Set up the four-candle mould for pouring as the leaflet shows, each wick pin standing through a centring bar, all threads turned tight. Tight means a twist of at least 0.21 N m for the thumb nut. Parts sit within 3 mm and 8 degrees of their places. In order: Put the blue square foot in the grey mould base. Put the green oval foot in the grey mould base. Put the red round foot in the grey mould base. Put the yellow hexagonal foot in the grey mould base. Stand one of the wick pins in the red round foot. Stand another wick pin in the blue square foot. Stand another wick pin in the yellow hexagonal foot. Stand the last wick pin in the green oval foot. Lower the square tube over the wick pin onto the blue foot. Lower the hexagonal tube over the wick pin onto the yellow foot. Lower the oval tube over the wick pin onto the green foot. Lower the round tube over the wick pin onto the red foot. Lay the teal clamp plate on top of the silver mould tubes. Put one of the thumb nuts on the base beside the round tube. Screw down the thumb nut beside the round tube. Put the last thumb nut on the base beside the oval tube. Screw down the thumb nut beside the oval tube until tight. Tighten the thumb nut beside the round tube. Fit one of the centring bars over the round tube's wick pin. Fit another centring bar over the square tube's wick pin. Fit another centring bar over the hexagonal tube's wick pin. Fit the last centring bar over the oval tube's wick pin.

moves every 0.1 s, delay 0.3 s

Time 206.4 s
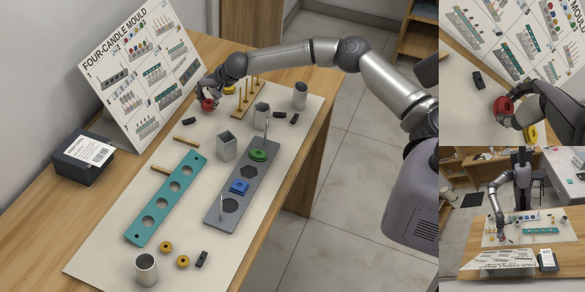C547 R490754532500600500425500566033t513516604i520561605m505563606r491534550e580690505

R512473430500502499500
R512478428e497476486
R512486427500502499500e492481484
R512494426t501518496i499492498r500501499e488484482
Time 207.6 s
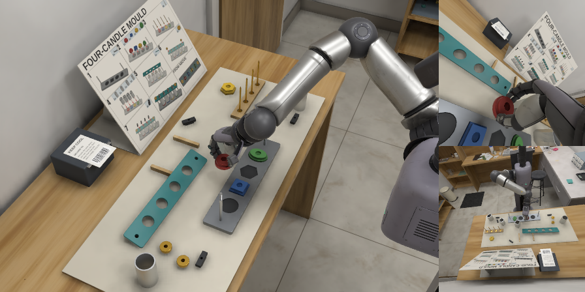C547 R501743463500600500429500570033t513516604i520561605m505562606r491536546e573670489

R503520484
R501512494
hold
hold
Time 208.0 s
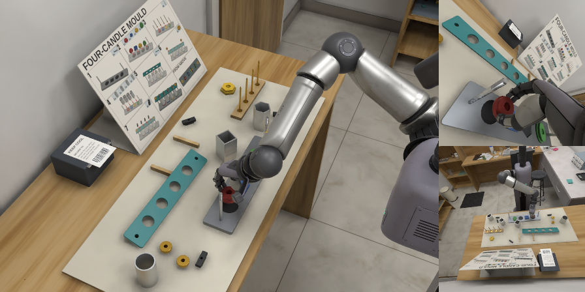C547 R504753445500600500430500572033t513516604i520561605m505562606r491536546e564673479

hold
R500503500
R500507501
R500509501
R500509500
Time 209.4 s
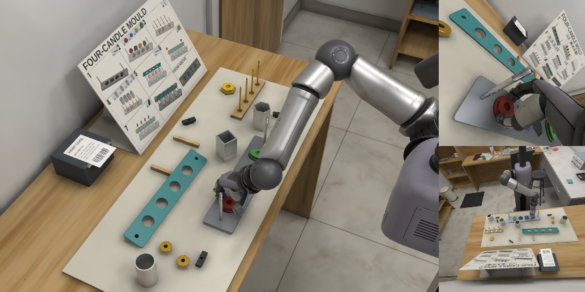C547 R504759444500600500430500572034t513515604i520561605m505562605r491536546e562676478

R500500500t500493500i500509500m500509500r500499502
Rt500490500i500513500m500509500r500499504
Rt500493500i500509500r500499504
Rt500497500i500504500r500499505
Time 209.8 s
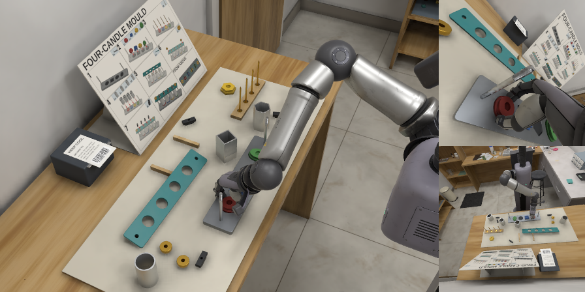C547 R504759444500600500430500572041t513512604i520564605m505566605r491536546e562676478

Rr500499505
Ri500499500
hold
R501493501r500500501
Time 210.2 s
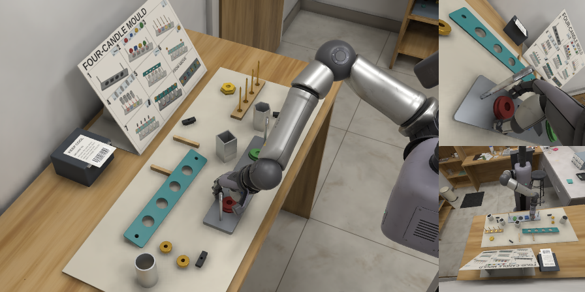C547 R504759445500600500430500572058t512504604i520575605m505574605r491534552e562676478

R501481503
R501471513500502500500
R500466529500505500500e520486519
R500466546500507500500e527488528
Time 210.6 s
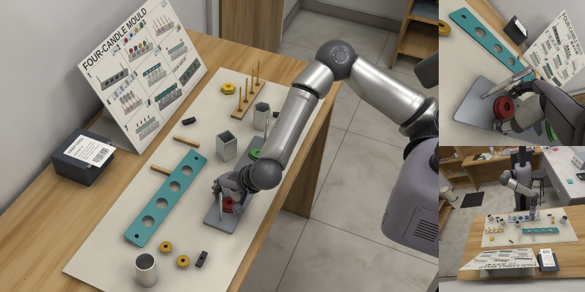C547 R504759445500600500430500572057t512504604i520574605m505574605r491534555e562676478

R500467561500509500500e531490533
R501470570500510500500e533493533
R501473574501511500500e533495531
R502478576501512500500e531500528
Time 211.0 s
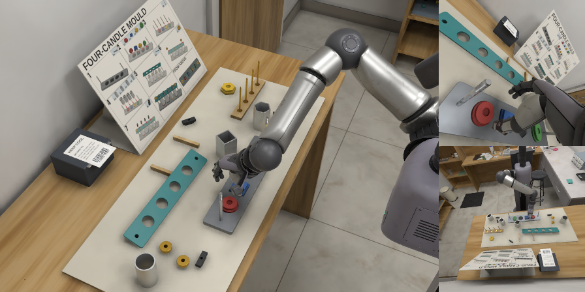C547 R504749453500600500434500575057t512504604i520574605m505574605r491534555e568671484

R501484577501512500500e526504524
R501490578500512500500e522508522
R501495578500512500500e518511519
R501498579500512500500e513512516
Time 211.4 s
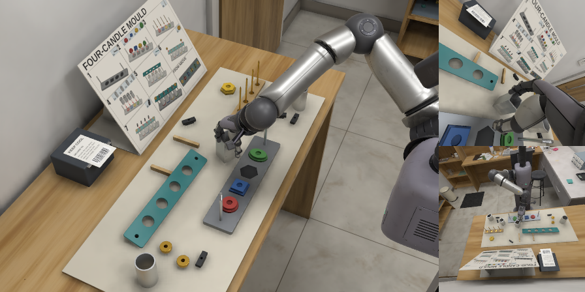C547 R504738481500600500445500583057t512504604i520574605m505574605r491534555e582669497

R501500579501512500500e508514513
R501500579501512500500e504515511
R501501579501512500500e499517508
R501506577501512500500e493520505
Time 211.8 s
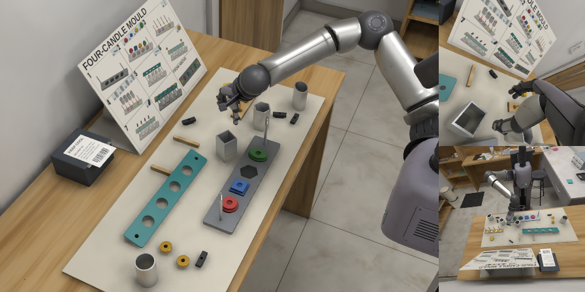C547 R504737505500600499456501590057t512504604i520574605m505574605r491534555e587672501

R501515575501512500500e486526503
R501525569501511500500
R500534562501510501500
R500536547501507501500
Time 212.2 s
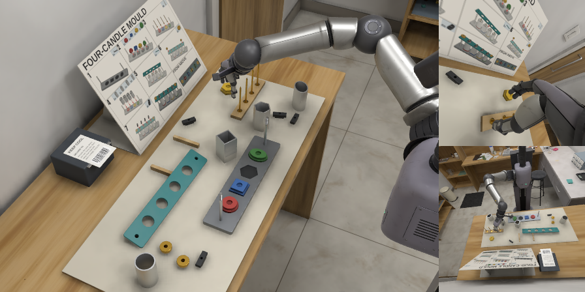C547 R505738533500600499469501595057t512504604i520574605m505574605r491534555e587678505

R500534531501505501500
R500526515
hold
hold
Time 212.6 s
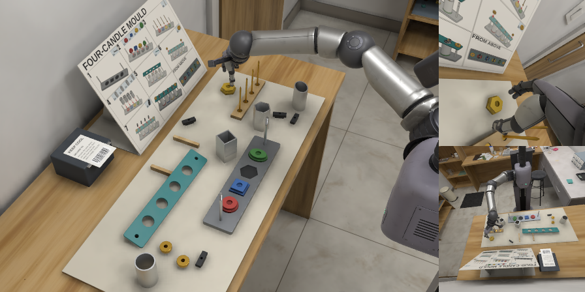C547 R505748555500600499481501598057t512504604i520574605m505574605r491534555e580689504

R500500499
hold
hold
hold
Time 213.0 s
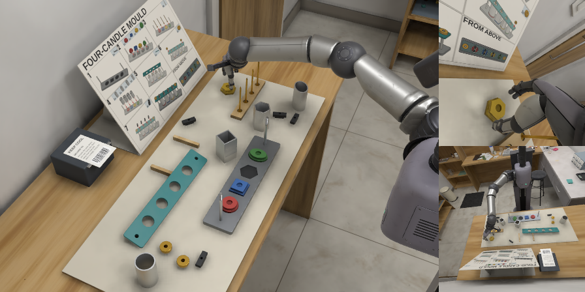C547 R505755559500600500483500598057t512504604i520574605m505574605r491534555e577695503

R499505497
R499512497
R499516497
R499515498
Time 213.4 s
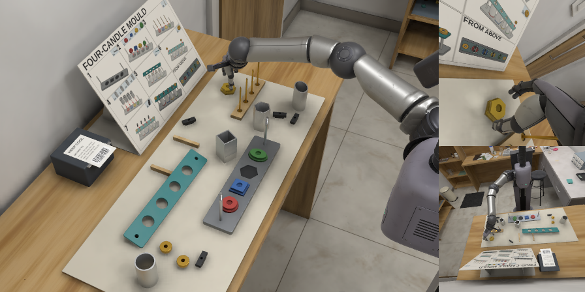C547 R505755559500600500483500598057t512504604i520574605m505574605r491534555e577695503

R500510498
hold
hold
hold
